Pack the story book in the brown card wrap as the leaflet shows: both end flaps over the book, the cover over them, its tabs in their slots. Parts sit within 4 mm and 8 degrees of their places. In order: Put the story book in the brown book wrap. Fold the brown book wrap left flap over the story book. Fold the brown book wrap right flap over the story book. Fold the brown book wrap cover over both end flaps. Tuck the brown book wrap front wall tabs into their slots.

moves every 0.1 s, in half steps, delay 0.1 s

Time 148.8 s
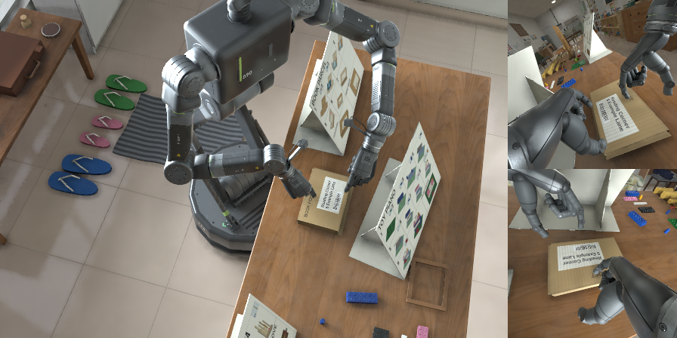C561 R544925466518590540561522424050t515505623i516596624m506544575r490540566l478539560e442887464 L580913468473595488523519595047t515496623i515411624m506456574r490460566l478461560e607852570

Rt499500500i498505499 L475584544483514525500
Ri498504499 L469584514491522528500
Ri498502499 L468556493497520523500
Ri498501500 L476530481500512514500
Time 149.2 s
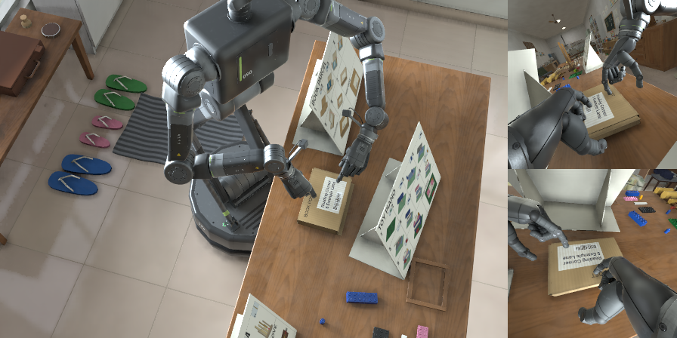C561 R544925466518590540561522424050t515505623i515596623m506544575r490540566l478539560e442887464 L575924478457588478525535590047t515496623i515411624m506456574r490460566l478461560e597864580

Ri498501500 L488510479
R497510500i498500500 L492502477
Ri498500500 L490502479
Ri498499500 L493502482
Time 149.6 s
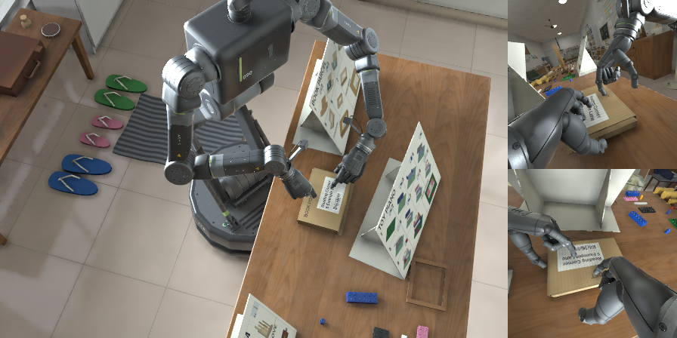C561 R545925466518590540561522424049t514505623i515594623m506544575r490540566l478539560e442887464 L571928474451585480528537588047t515496623i515411624m506456574r490460566l478461560e594869574

Ri498498501 L496500487t498499500
Ri498497501 L500500497
Ri498496501 L504498510
Ri498496500 L511496526
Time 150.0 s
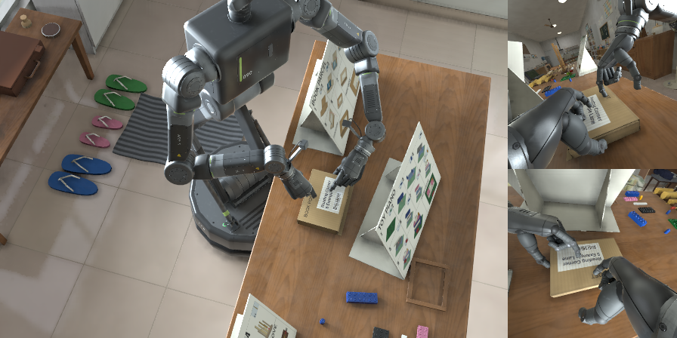C561 R545925466518590540561522424049t514505623i515593624m506544575r490540566l478539560e442887464 L570928472451585480528537589048t514496623i515411624m506456574r490460566l478461560e594869572

Ri498495500 L512496530t501500500
Ri498495500 Lt502500500
Ri498494500 L500498506
Rt501499500i499493501
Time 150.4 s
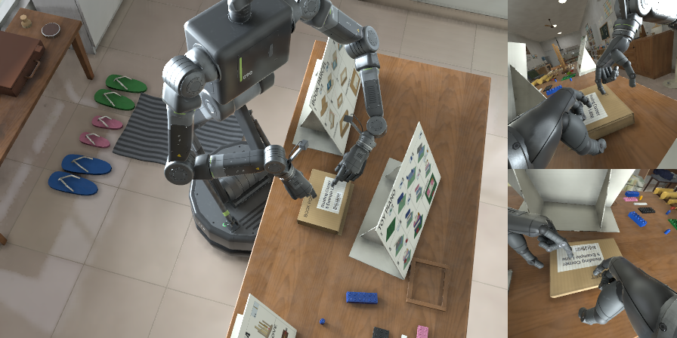C561 R545925466518590540561521424049t514505623i515593624m506544575r490540566l478539560e442887464 L572928477451585480528537589047t514496623i515411624m506456574r490460566l478461560e594868577

L499498499
Ri499493501
hold
Ri499492500
L501500499
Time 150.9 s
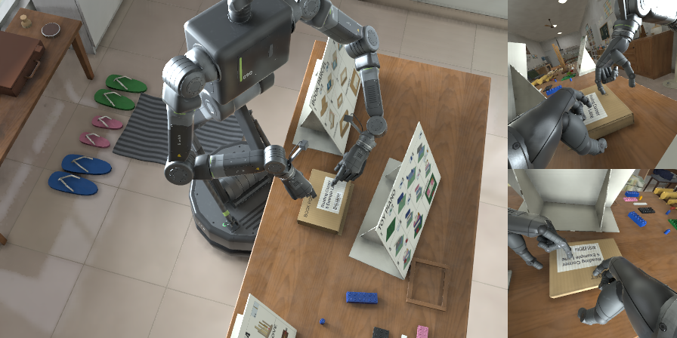C561 R545925465518590540561521424049t515504623i515591624m506544575r490540566l478539560e442887464 L572928476451585480528537589047t515496623i515411624m506456574r490460566l478461560e594868577

Ri499492500
hold
hold
R496500504 L503482500
R494488503i499496501 L507464501
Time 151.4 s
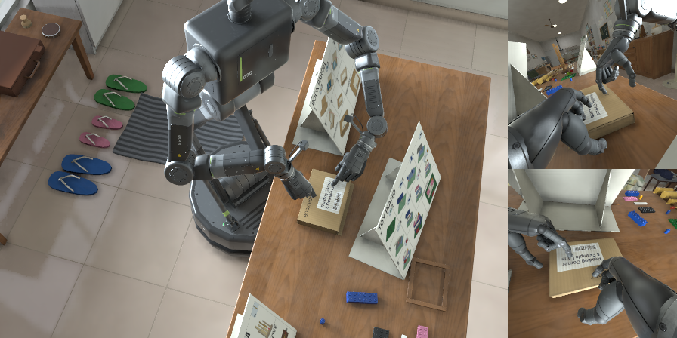C561 R545925465518590540561522424047t515504623i515588624m506544575r490540566l478539560e442887464 L572928476451585480528537589047t515496623i515411624m506456574r490460566l478461560e594868577

R493468499 L510450502
R492448486i500503500e500488475 L508448503e524470510
R478440466i501505499 L507440501
R462440447 L508432500
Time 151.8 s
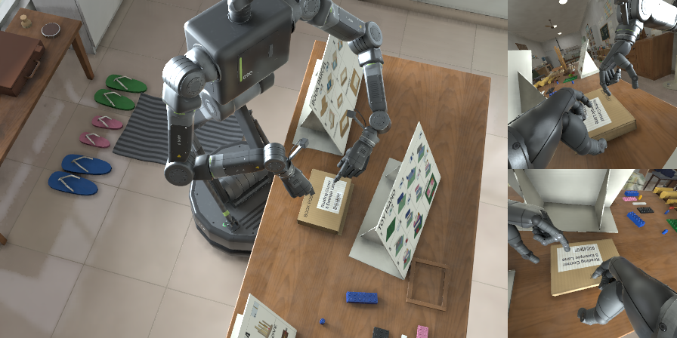C561 R543920465517590541560524424045t515504623i514585625m506544575r490540566l478539560e442886462 L574920477451585480528537589047t515496623i515411624m506456574r490460566l478461560e598864579

R451442436 L507426501
R447440432i500501500 L507422501
R447440429 L506422503
R451442433 L504426501
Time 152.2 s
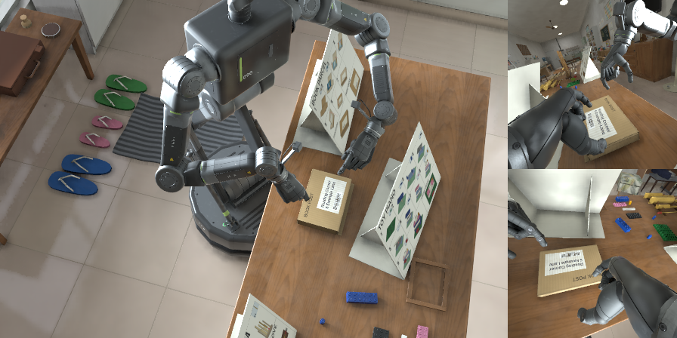C561 R536909454517590541560524424048t515504623i515589624m506544575r490540566l478539560e436881453 L576906477451585480528537589047t515496623i515411624m506456574r490460566l478461560e602857582

R467464457 L503452500
R485484481
hold
hold
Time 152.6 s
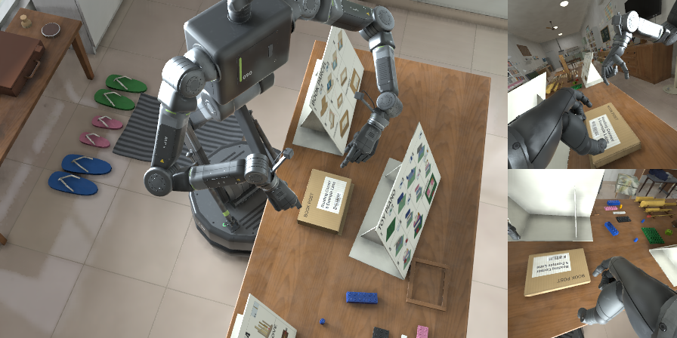C561 R529901444517589541560524424048t515504623i515589624m506544575r490540566l478539560e431876448 L576897477451585480528537589047t515496623i515411624m506456574r490460566l478461560e605853583

hold
L499498501
hold
hold
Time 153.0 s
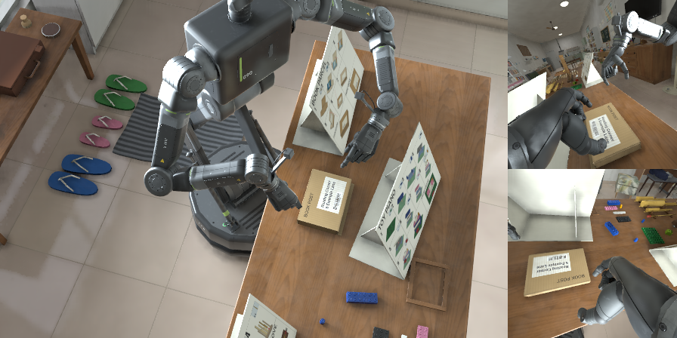C561 R530901444517590541560524424048t515504623i515589624m506544575r490540566l478539560e431876448 L577897478451585480528537589047t515496623i515411624m506456574r490460566l478461560e605853583

hold
hold
hold
hold
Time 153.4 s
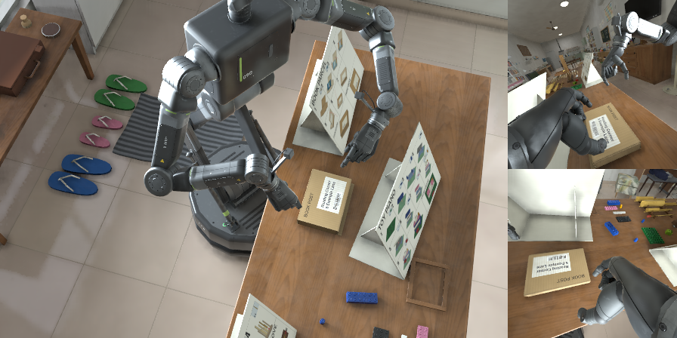C561 R530901444517590541560524424048t515504623i515589624m506544575r490540566l478539560e431876447 L576896478451585480528537589047t515496623i515411624m506456574r490460566l478461560e605853583

hold
hold
hold
hold
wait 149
done
